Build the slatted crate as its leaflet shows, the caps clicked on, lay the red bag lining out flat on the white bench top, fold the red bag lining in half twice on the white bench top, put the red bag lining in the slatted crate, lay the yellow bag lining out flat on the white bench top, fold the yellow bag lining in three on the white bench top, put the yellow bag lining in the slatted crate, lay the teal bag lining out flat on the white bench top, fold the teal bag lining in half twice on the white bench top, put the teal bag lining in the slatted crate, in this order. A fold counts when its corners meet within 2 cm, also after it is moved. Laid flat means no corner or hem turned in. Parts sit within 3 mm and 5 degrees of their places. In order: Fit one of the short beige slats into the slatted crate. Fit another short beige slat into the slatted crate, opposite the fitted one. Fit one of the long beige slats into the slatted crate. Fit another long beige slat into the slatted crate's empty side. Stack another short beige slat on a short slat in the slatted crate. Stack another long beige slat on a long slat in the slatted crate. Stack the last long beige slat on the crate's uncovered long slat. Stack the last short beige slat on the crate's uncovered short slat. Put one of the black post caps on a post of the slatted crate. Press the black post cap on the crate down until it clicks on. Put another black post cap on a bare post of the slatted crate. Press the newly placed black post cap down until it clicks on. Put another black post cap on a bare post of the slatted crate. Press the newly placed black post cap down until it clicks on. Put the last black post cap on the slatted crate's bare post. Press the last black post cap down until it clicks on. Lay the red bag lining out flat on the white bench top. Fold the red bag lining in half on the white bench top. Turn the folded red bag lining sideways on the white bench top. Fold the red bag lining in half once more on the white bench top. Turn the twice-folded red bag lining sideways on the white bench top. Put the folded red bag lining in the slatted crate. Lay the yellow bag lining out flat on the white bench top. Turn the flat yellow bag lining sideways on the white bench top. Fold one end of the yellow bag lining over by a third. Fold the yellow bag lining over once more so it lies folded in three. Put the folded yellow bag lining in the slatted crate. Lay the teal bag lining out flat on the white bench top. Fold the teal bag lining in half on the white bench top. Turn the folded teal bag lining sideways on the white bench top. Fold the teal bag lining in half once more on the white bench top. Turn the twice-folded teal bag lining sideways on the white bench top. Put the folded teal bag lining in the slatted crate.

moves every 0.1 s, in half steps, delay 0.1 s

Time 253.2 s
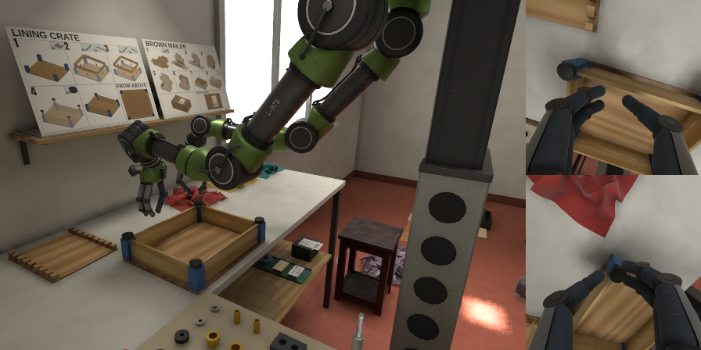C517 R440604537513599502598487513024t500479645i512520647m488520647e534547513 L418603489498599484537515591024t500521645i512480647m488480647e485549434

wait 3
R502498501
hold
hold
B502496497
B507486488
B514472476
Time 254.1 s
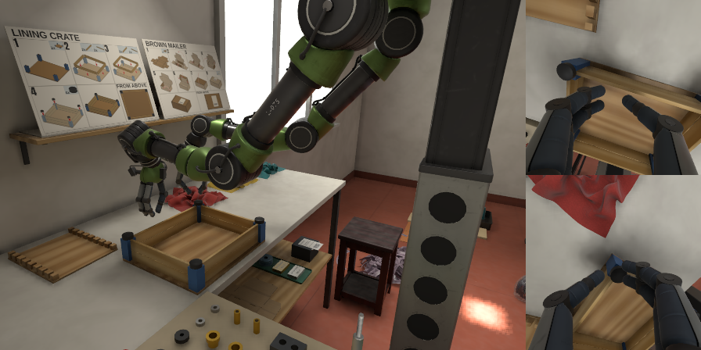C517 R441604538512599502598487513024t500479645i512520647m488520647e534547513 L418603490498599484538515591024t500521645i512480647m488480647e485549434

B520460466
B523453460
B523452460
B520458465
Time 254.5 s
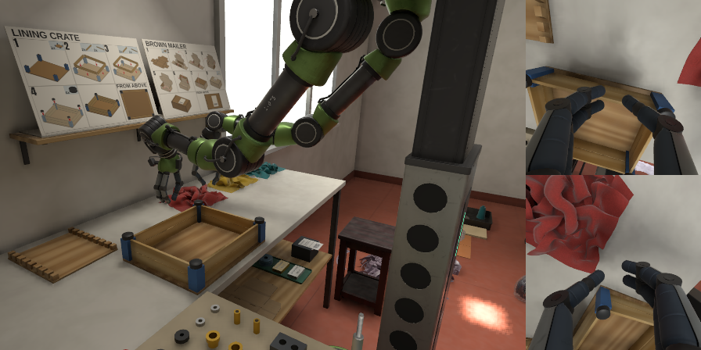C517 R452604567513599500599487504024t500479645i512520647m488520647e543547534 L425603521496599485546515588024t500521645i512480647m488480647e487549460

R502492488 B514470474
B506486486
hold
hold
